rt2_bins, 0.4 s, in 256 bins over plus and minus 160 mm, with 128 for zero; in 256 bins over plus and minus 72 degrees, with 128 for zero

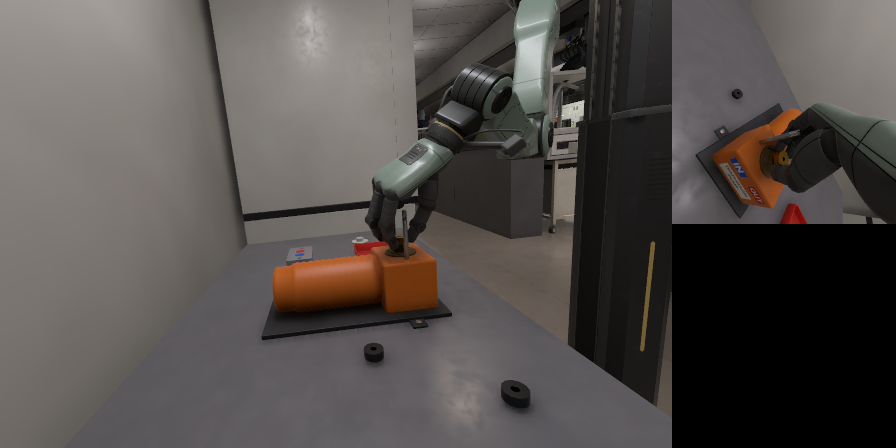R 427 432 127, 18 -29 -94, 83 55 -1, 19, tips 21 37 148, 30 75 149, 8 75 149, -13 49 72. Camera 391 964 260, 27 -94 -19, -96 -26 -10

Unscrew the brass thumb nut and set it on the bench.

0 128 127 129 127 128 165 245 128 129 128 128 128 128 128 128 128 128 129 126
